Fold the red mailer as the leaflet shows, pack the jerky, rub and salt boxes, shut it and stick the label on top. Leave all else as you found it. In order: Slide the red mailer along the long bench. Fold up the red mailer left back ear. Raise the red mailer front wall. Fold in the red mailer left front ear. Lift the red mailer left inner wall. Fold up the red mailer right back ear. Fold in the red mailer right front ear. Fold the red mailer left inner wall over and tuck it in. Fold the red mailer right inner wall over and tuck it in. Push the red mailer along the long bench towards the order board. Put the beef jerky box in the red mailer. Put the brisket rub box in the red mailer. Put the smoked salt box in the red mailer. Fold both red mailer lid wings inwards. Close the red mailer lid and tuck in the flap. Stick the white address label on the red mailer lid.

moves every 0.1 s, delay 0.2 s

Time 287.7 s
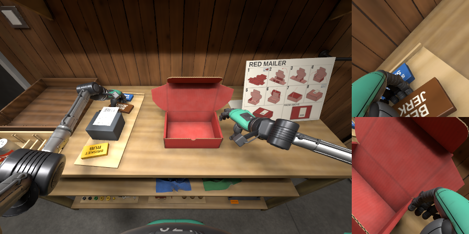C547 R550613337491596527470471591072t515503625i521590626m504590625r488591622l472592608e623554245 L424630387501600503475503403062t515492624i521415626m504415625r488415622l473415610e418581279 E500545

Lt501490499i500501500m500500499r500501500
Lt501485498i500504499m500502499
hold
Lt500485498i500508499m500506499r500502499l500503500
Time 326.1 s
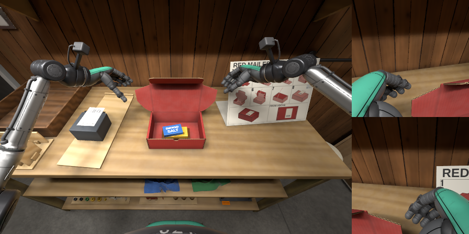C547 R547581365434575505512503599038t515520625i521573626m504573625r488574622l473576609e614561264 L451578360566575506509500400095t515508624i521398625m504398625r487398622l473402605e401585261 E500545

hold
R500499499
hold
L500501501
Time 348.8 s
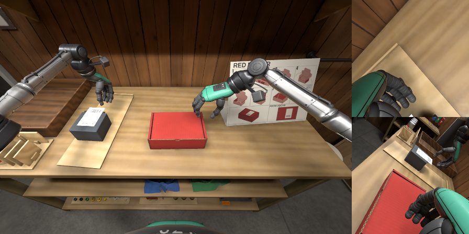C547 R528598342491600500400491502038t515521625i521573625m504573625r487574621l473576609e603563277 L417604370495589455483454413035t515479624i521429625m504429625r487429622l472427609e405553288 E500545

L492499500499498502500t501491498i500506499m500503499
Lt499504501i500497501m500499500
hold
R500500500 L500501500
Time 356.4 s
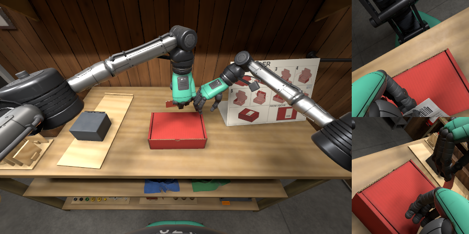C547 R531605355497600503403498474038t515521625i521573625m504573625r487574621l473576609e589561289 L501586349493585553490447584000t515460623i521451625m505450624r487453622l473451609e436544301 E500545

hold
hold
hold
R500500500
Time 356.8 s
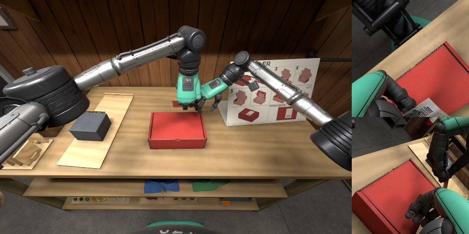C547 R531605356497600503403498474038t515521625i521573625m504573625r487574621l473576609e588561289 L505586349499585553499447585000t515460623i521451625m505450624r487453622l473451609e439543301 E500545

L501504499500498501500
L503512497500496503500
L503517495499496504500
L502518493t505468483m500512493
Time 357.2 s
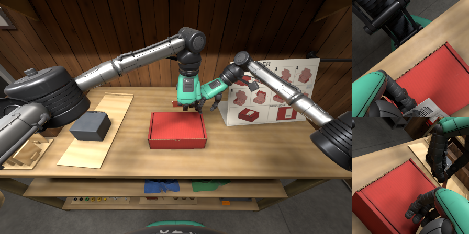C547 R531605356497600503403498474038t515521625i521573625m504573625r487574621l473576609e588561289 L505588349497585553498447585000t515460623i521451625m505450624r487453622l473451609e440543301 E500545

L501517490500499501500
L500515488
R494501499 L500514486
R484503500500500499500 L500514487
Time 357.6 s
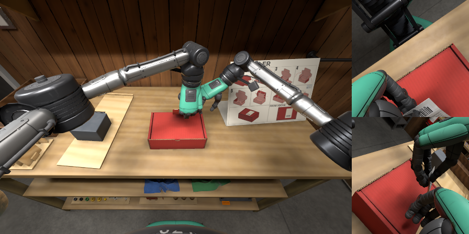C547 R531605356497600503403498474038t515521625i521573625m504573625r487574621l473576609e588561289 L506595345493585553497447585000t515460623i521451625m505450624r487453622l473451609e441547301 E500545

R477504501 L500515489
R475504501 L500515490
R475505501 L500516490
R475505500 L500517491
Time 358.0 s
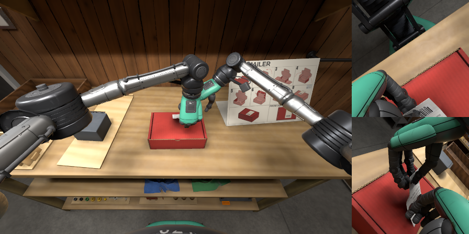C547 R524606356498600503403499474038t515521625i521573625m504573625r487574621l473576609e585562291 L506602340493585553497447585000t515460623i521451625m505450624r487453622l473451609e438551300 E500545

R481503500 L500513494
R491501500 L500506497
hold
R500500500500499500500
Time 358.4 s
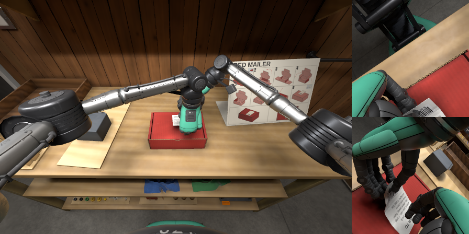C547 R515608356498600503403499474038t515521625i521573625m504573625r487574621l473576609e579563293 L506608337493585553497447585000t515460623i521451625m505450624r487453622l473451609e437554299 E500545

hold
hold
Lm500513492
hold
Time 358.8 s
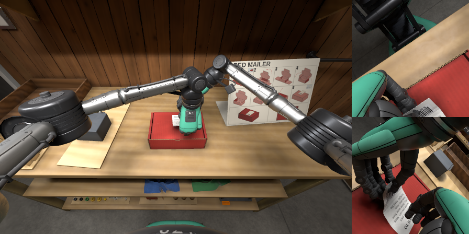C547 R514608356498600503404499473038t515521625i521573625m504573625r487574621l473576609e578563293 L506608337493585553497447585000t515460623i521451625m505450624r487453622l473451609e437555299 E500545

L500499500
hold
hold
hold
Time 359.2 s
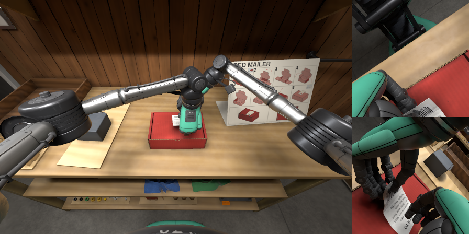C547 R514608356498600503404499473038t515521625i521573625m504573625r487574621l473576609e578563293 L506608337493585553497447585000t515460623i521451625m505450624r487453622l473451609e437555299 E500545

R489504499
R479509499
R477511499
R480512500
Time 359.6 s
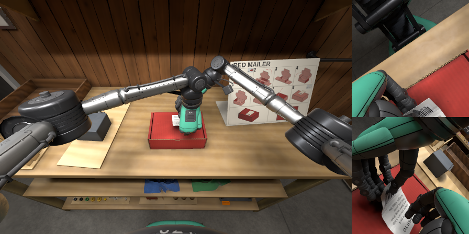C547 R511610356498600503404499473038t515521625i521573625m504573625r487574621l473576609e577563293 L506608337493585553497447585000t515460623i521451625m505450624r487453622l473451609e437555299 E500545

R488512500
R497512500
R500507500
Rt499500500
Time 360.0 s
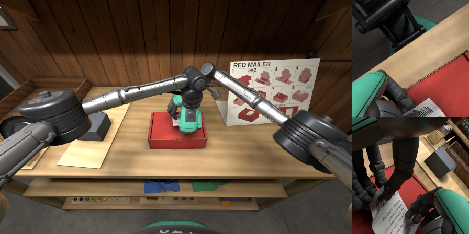C547 R504615356498600503404499473038t516520625i521573625m504573625r487574621l473576609e571565294 L506608337493585553497447585000t515460623i521451625m505450624r487453622l473451609e437555299 E500545

hold
hold
R501506500 Lt503483493i499510496m500507496
Lt500501500i500501500m500501500
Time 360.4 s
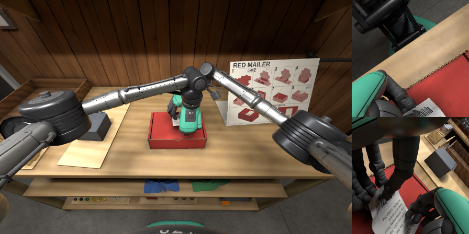C547 R504615356499600503404500473038t515520624i521573625m504573625r487574621l473576609e571565295 L506608337493585553497447585000t515460623i521451625m505451624r487453622l473451609e437555299 E500545

Li500499500m500499500r500499500l500499500
Lt500501500i500498501m500498500r500498500l500498500
Lt500500499i500496500m500497499r500497500l500497500
Lt500501499i500495500m500497500r500496500l500496500
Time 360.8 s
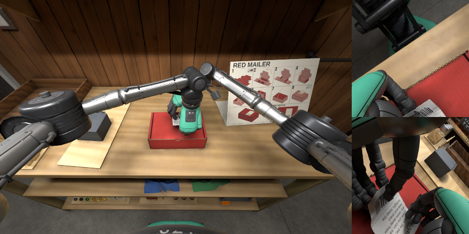C547 R504615356499600503404500473038t515520624i521573625m504573625r487574621l473576609e571565295 L506608337493585553497447585000t515463624i521451625m505450624r487453622l473450609e437555299 E500545

Rt499501500 Lt500508500i501485500m500490501r500486501l500488500
Lt500512501i501479498m500488502r500482501l499484500
Lt500509501i500483497m499490501r500486500l500488500
Lt500502501i499482497r500494499l500493500
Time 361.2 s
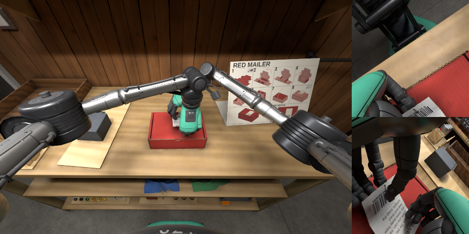C547 R504615356499600503404500473038t515520624i521573625m504573625r487574621l473576609e571565295 L506608337493585553497447585009t515467623i521445626m505443624r487444622l473442609e437555299 E500545

Rt498499500 Li499496501m499498500
Li500503502
Rt498498500 Li500508502
hold
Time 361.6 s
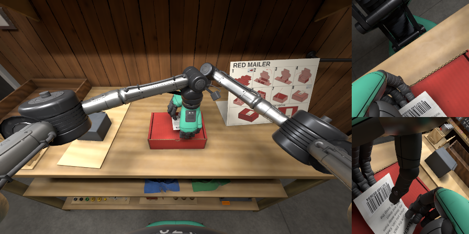C547 R504615356499600503404500473037t515521624i521574625m504573625r487574621l473576609e571565295 L506608337493585553497447585026t515472624i521427624m504435625r487434622l473432609e437555299 E500545

R501505500 L499499492
Rt499498501 L499495477
L497493466
L494492463e483500497
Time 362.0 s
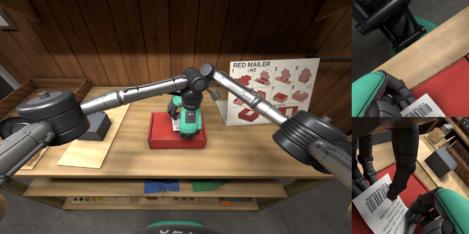C547 R504615356499600503404500473037t515521624i521574625m504573625r487574621l473576609e571565295 L505607334493585553497447585022t515472625i521434625m504435625r487434621l473432609e436555299 E500545

R501501500 L485488472
R501493500t499497501 L471479489
R501489497 L460476503
R500490490t501500500 L456479510
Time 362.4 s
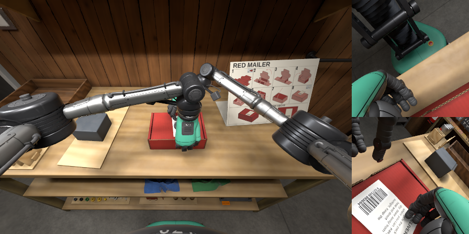C547 R504615356499600503404500473038t514520625i521574625m504573625r487574621l473576609e571565295 L500602321493584553497446584022t515472625i521435625m504435625r487434621l473432609e428555298 E500545

R500496485e516501494 L454483515
R501501484t501502499 L454486519
R501508488 L454489521
R500515495 L455490522
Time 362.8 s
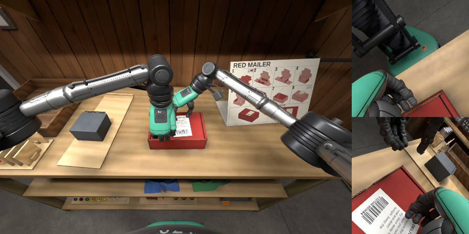C547 R505612351498600503404499473039t515520625i521574625m504573625r487574621l473576609e576565293 L481594325493585553497447585022t515472625i521435625m504435625r487434621l473432609e413551293 E500545

R500514500 L465492517
L483496507
R501500499
R501490497
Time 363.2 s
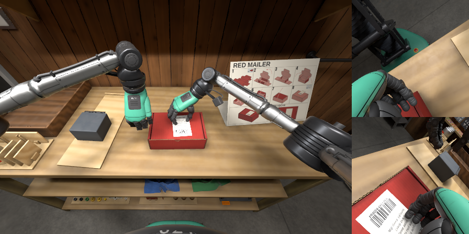C547 R505615350498600503404499473039t516520624i521574625m504573625r487574621l473576609e578567292 L465590333493585553497447585022t515472625i521435625m504435625r487434621l473432609e402548287 E500545

R501485492 L501500501
R500490482
R500503480
R501515488
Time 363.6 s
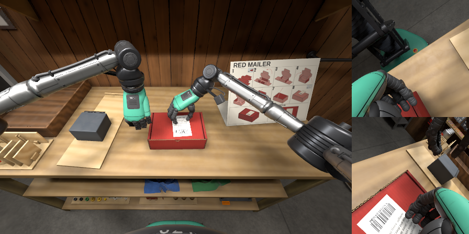C547 R505611346498600503404499473038t515520624i521574625m504573625r487574621l473576609e579566291 L465590333493585553497447585022t515472625i521435625m504435625r487434621l473432609e401548287 E500545

R501517496
R500510500
R500500499
R500490498
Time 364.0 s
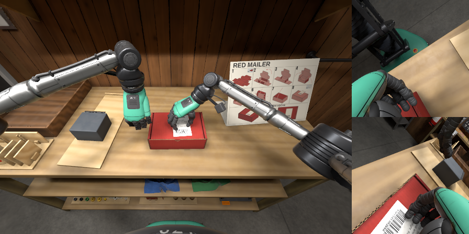C547 R505615342498600503404499473038t516520624i521574625m504573625r487574621l473576609e583569288 L465590333493585553497447585022t515472625i521435625m504435625r487434621l473432609e401548287 E500545

R500485492
R500490482
R500503480
R500515488
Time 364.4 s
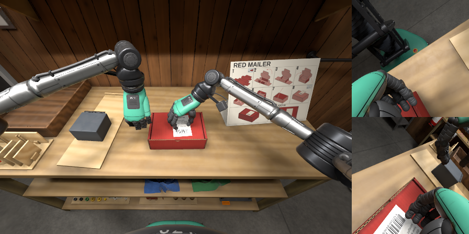C547 R505611339498600503404499473038t515520624i521574625m504573625r487574621l473576609e584568287 L465590333493585553497447585022t515472625i521435625m504435625r487434621l473432609e401548287 E500545

R500517496
hold
R507494500e507494500
R519475500
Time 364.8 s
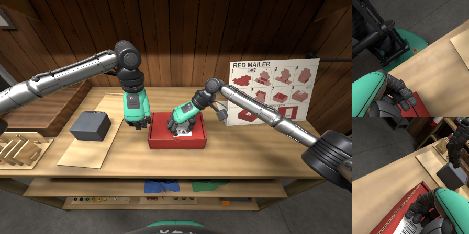C547 R505616335498600503404499473038t515520624i521574625m504573625r487574621l473576609e587571285 L465590333493585553497447585022t515472625i521435625m504435625r487434621l473432609e401548287 E500545

R534462501
R548466501
R557474500
R560477500
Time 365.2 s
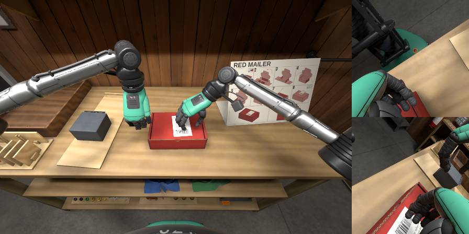C547 R516605335498600503404499473038t515520624i521574625m504573625r487574621l473576609e593566283 L465590333493585553497447585022t515472625i521435625m504435625r487434621l473432609e402548287 E500545

R547482501
R522491501
hold
R499499500
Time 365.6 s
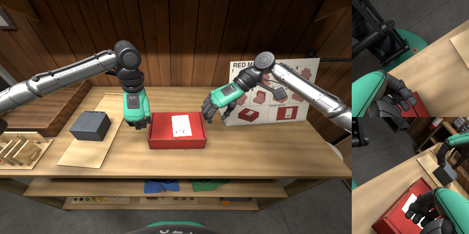C547 R537596336497600503404498473038t515520624i521574625m504573625r487574621l473576609e605561276 L464590333493585553497447585022t515472625i521435625m504435625r487434621l473432609e401548287 E500545

hold
R507497494t500493500i500506500m500506500r500506500l500506500 L494498495t500506500i500494500m500494500r500494500l500494500
R519493484t500488500i500512500m500512500r500512500l500512500 L483495486t500511500i500489500m500488500r500488500l500489500
R527489476t500483500i500516500m500516500r500516500l500513500e525487475 L475493480t500516500i500484500m500484500r500488500l500486500e474493480
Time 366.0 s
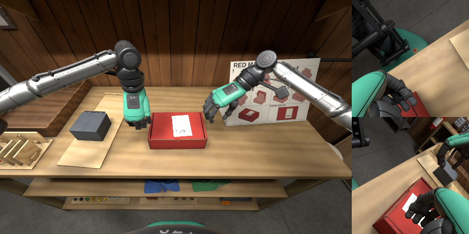C547 R538596335498600503404499473038t515520624i521574625m504574625r487574621l473576609e606560276 L464590333493585553497447585022t515472625i521434625m504435625r487434621l473432609e402548287 E500545

R529488473t500482500i500518500m500518500r500517500l500512498 L472493478t500518500i500483500m500482500r500486500l500483499
R522491480t500484500i500514500m500515500r500515500l500510497 L478494483t500518500i500482500m500482500r500483500l500484498
R510496491t500490500i500509500l500509496 L490497493t500518500i500482500m500482500r500482500l500485496
L498500500r500486500l500490496
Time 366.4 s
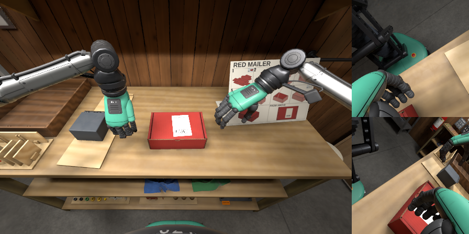C547 R549591326498600503404499473077t515501624i521593626m504593625r487593622l473592608e615556266 L454587325493584553497447585059t515490625i521416625m504416625r487418622l473413609e392545279 E500545

Lr500492500
Lr500496500
L500500499t500501500
hold
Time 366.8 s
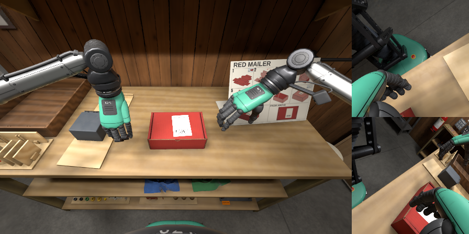C547 R550591325498600503404499473090t515494624i521599626m504599625r487600622l473597606e616554263 L452587324493585553497447585089t515505625i521401625m504401625r487401622l473401605e390545277 E500545

R500499499 L499500498
hold
hold
hold
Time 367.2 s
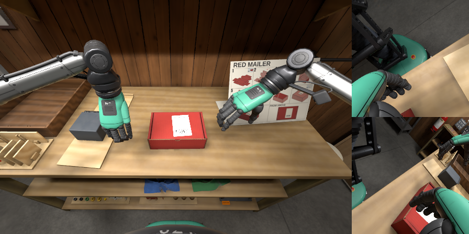C547 R550591325498600503404499473090t515494624i521599626m504599625r487600622l473597606e616554264 L452587323493585553497447585090t515506625i521401625m504401625r487400622l473401605e390545277 E500545

hold
hold
hold
hold
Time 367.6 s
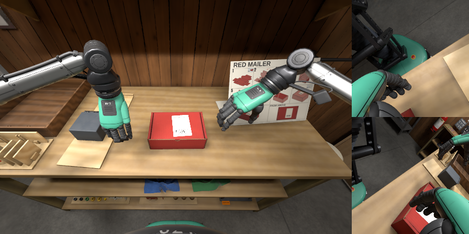C547 R550591325498600503404499473090t515494624i521599626m504599625r487600622l473597606e616554264 L452587323493585553497447585090t515506625i521401625m504401625r487400622l473401605e389545277 E500545

hold
hold
hold
hold
